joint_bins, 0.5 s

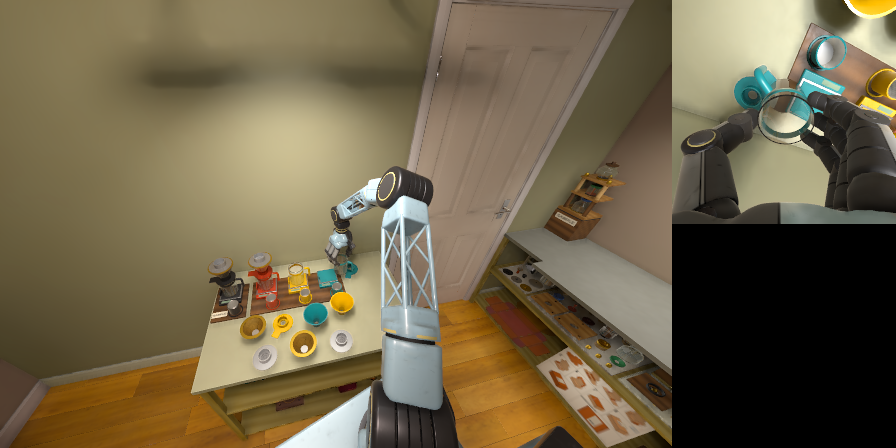R joints 38 56 28 84 -31 48 -94, 786 -266 165, 0 0 -100, -8 100 0, 69, tips 0 -44 176, 30 39 178, 0 48 179, -30 37 177. Torso joints 632. Base. Camera 19 163 1000, 73 -38 -58, -46 -89 0

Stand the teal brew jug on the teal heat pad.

128 133 145 129 111 132 77 90 128 128 128 128 128 128 128 128 128 128 128 128 129 128 128 128
